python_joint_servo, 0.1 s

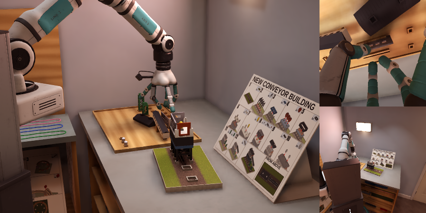R joints 18 48 85 -1 48 6, 640 -194 91, -1 0 -100, 92 -40 -1, 22, tips 0 -19 147, 113 -36 129, 11 16 146, -11 16 147, -112 -36 130. Torso joints 763. Base. Camera -912 -1141 661, 81 50 -30, 52 -85 -2
arm.servo_j([0.322, 0.834, 1.479, -0.010, 0.836, 0.098])
arm.gripper.move(0.022)
arm.move_thumb(0.000, -0.019, 0.147)
arm.move_index(0.113, -0.036, 0.129)
arm.move_middle(0.011, 0.016, 0.146)
arm.move_ring(-0.011, 0.016, 0.147)
arm.move_little(-0.112, -0.036, 0.130)
torso.move(0.763)
base.move(0.000, 0.000, 0.000)

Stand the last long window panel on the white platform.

arm.servo_j([0.315, 0.876, 1.460, -0.004, 0.807, 0.097])
arm.move_index(0.112, -0.036, 0.130)
arm.move_middle(0.012, 0.016, 0.147)
arm.move_ring(-0.012, 0.016, 0.147)
arm.move_little(-0.113, -0.037, 0.128)
